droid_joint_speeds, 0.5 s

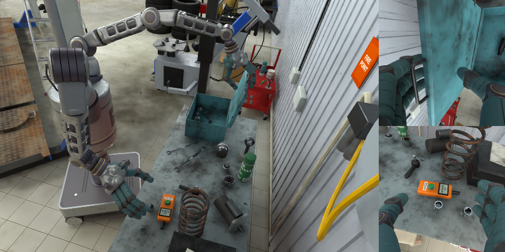R joints 64 34 -20 137 124 66 -106, 357 -672 963, 76 -28 -58, -23 -96 16, 176, tips 0 -104 232, 37 101 235, 0 101 235, -37 101 235. L joints -17 65 4 40 -23 54 0, 1030 -107 1219, 43 -18 -88, -81 35 -47, 78, tips 0 55 232, 37 -51 235, 0 -51 235, -37 -52 235. Torso joints 211. Camera 374 -1330 1961, 19 74 -65, 98 -19 7

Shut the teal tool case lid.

[0.00, 0.00, 0.00, 0.00, 0.00, -0.01, 0.00, 0.13, 0.000, 0.000, 0.000, 0.000, 0.000, 0.000, 0.000, 0.000, 0.000, 0.000, 0.000, 0.000, 0.03, -0.56, -0.03, 1.03, -0.13, -0.54, 0.23, 0.80, 0.000, -0.038, -0.010, 0.000, 0.018, -0.004, 0.000, 0.018, -0.005, 0.000, 0.019, -0.005, -0.002]
